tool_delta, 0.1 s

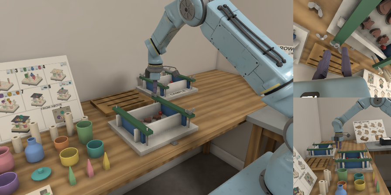R 36 332 877, 0 100 1, -10 1 -99, 28. Camera 1251, 0 39 92, 100 1 0

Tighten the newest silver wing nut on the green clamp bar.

R499501515500500512500
